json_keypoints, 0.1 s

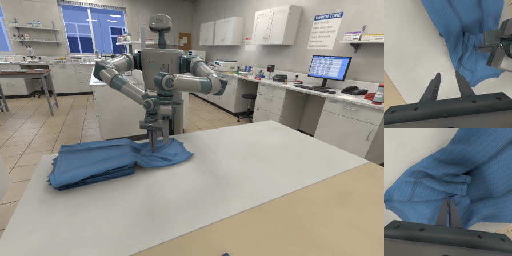R 588 121 38, 2 1 -100, -5 -100 -1, 6. L 724 238 176, 0 0 -100, -94 -35 0, 46. Base. Camera 1466 484 555, -91 -15 -38, -18 98 4
{"right": {"points": [585.9, 119.4, 158.4, 588.7, 133.8, 38.6, 587.4, 108.0, 38.3]}, "left": {"points": [723.7, 238.7, 296.2, 692.8, 226.9, 176.2, 754.8, 249.8, 176.2]}, "base": [0.0, 0.0, 0.000]}

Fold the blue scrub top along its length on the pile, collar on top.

{"right": {"points": [581.9, 118.2, 167.3, 586.0, 133.4, 47.5, 584.9, 106.1, 47.1]}, "left": {"points": [723.5, 236.9, 296.0, 692.6, 225.1, 176.0, 754.7, 248.0, 176.0]}, "base": [-0.1, 0.2, 0.001]}
